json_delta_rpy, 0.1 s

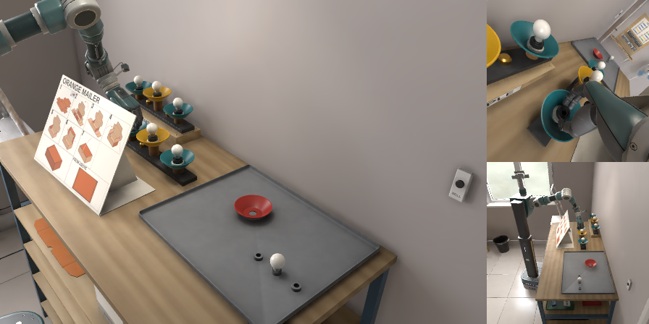R 177 -625 78, 0 1 -100, -84 -54 0, 29, tips 15 24 124, 23 69 125, 6 67 125, -10 40 66, -21 39 59. Base. Camera -1243 -321 787, 76 -40 -52, -45 -89 3

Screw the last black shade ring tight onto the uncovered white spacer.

{"arm": {"position": {"x": 0.5, "y": 0.2, "z": 0.2}, "grip": 0.09, "thumb": {"thumb_x": 0.5, "thumb_y": 4.3, "thumb_z": -1.5}, "index": {"index_x": 0.0, "index_y": -2.0, "index_z": -0.5}, "middle": {"middle_x": 0.0, "middle_y": -1.9, "middle_z": -1.0}, "little": {"little_x": 0.4, "little_y": -0.1, "little_z": -1.5}}}
